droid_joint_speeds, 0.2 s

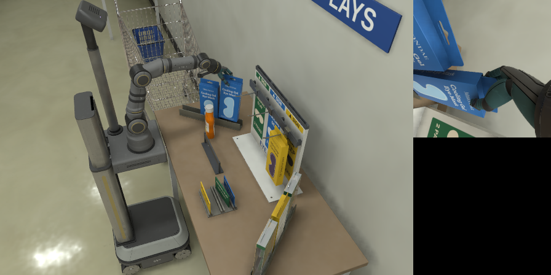R joints -1 6 5 91 6 34 -58, 576 49 302, 43 -38 -82, 67 75 0, 28, tips 13 18 104, 21 59 106, 5 59 105. Torso joints 577. Base. Camera 23 -1406 1344, 20 71 -68, 95 -30 -3

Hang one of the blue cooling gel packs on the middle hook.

[-0.01, 0.05, -0.01, -0.52, -0.07, 0.47, 0.08, 0.83, 0.000, 0.000, 0.000, 0.000, 0.000, 0.000, 0.000, 0.000, 0.000, 0.000, 0.000, 0.000, 0.00]
